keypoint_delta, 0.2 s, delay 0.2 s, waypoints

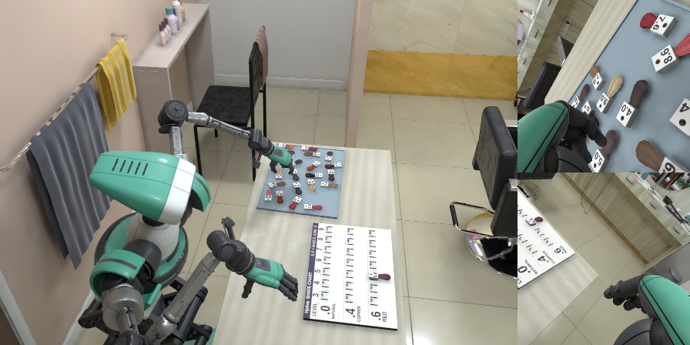R 5 1019 838, 1 100 1, 99 -1 10, 96, tips 15 -12 123, 21 106 124, 4 106 125, -13 107 122, -28 104 102. L 74 1291 1689, 5 94 34, -99 -1 16, 29, tips 15 -16 124, 15 -77 125, 6 -44 74, -10 -40 66, -22 -38 59. Base. Camera 2191, -1 61 79, 100 2 0

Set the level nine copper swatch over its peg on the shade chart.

R501500500500500501500500500t500500500 L489513524490500499499500504t500500500i499500500m500500499r500500500l501500499 B501500500
